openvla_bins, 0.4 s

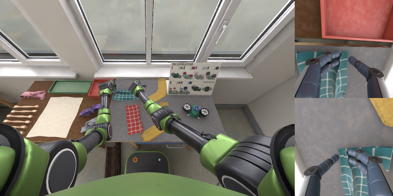R -91 -74 1015, 0 33 94, -1 94 -33, 22, tips 0 -20 145, 12 19 146, -12 19 146. L -312 -73 1013, 0 33 94, 1 -94 33, 22, tips 0 20 145, 12 -19 147, -12 -19 147. Base. Head 0 57. Camera 1598, 0 -54 -84

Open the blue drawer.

128 111 121 134 128 128 44 128 128 128 128 128 128 128 128 128 128 112 121 135 128 128 44 128 128 128 128 128 128 128 128 128 128 128 128 128 128
